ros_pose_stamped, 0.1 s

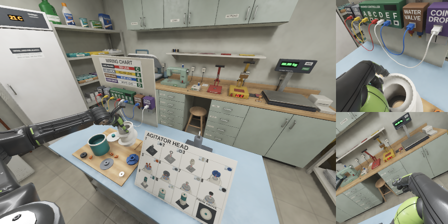R 441 -364 471, 40 83 -38, 90 -44 -4, 96, tips 15 -12 123, 21 106 124, 4 106 125, -13 107 122, -28 104 102. L 488 502 206, 33 -24 -91, -59 -81 0, 58, tips 14 2 125, 14 -98 125, 6 -44 63, -10 -42 56, -22 -41 51. Base. Camera 102 38 650, 77 35 -53, 41 -91 0
right_pose: {position: {x: 0.4409, y: -0.3640, z: 0.4705}, orientation: {x: -0.713, y: -0.429, z: -0.463, w: 0.306}}
right_gripper: {position: 0.0960}
right_thumb: {thumb_x: 0.0149, thumb_y: -0.0120, thumb_z: 0.1231}
right_index: {index_x: 0.0211, index_y: 0.1056, index_z: 0.1242}
right_middle: {middle_x: 0.0039, middle_y: 0.1063, middle_z: 0.1253}
right_ring: {ring_x: -0.0125, ring_y: 0.1067, ring_z: 0.1216}
right_little: {little_x: -0.0281, little_y: 0.1044, little_z: 0.1022}
left_pose: {position: {x: 0.4877, y: 0.5024, z: 0.2064}, orientation: {x: 0.929, y: -0.305, z: 0.201, w: 0.064}}
left_gripper: {position: 0.0578}
left_thumb: {thumb_x: 0.0145, thumb_y: 0.0016, thumb_z: 0.1246}
left_index: {index_x: 0.0141, index_y: -0.0981, index_z: 0.1251}
left_middle: {middle_x: 0.0060, middle_y: -0.0443, middle_z: 0.0630}
left_ring: {ring_x: -0.0103, ring_y: -0.0416, ring_z: 0.0565}
left_little: {little_x: -0.0218, little_y: -0.0414, little_z: 0.0510}
base: {forward: 0.0000, left: 0.0000, turn_left: 0.000}

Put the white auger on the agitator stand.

right_pose: {position: {x: 0.4415, y: -0.3645, z: 0.4701}, orientation: {x: -0.712, y: -0.429, z: -0.463, w: 0.307}}
left_pose: {position: {x: 0.5093, y: 0.4513, z: 0.2404}, orientation: {x: 0.903, y: -0.373, z: 0.198, w: 0.082}}
left_gripper: {position: 0.0432}
left_thumb: {thumb_x: 0.0169, thumb_y: -0.0411, thumb_z: 0.1208}
left_index: {index_x: 0.0173, index_y: -0.0551, index_z: 0.1231}
left_ring: {ring_x: -0.0101, ring_y: -0.0434, ring_z: 0.0556}
left_little: {little_x: -0.0212, little_y: -0.0410, little_z: 0.0512}
